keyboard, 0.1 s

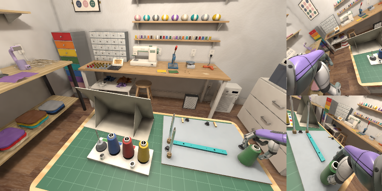R 479 467 290, -16 99 -6, -35 0 94, 41, tips 15 18 125, 24 74 126, 7 73 126, -10 40 66. L -472 120 141, 0 100 0, 20 0 -98, 40, tips 15 -9 116, 15 -84 116, 7 -43 74, -10 -40 66. Base. Camera 561, 0 54 84, 100 0 0

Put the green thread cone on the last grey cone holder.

R> x18 middle 0 1 -1 L> x1
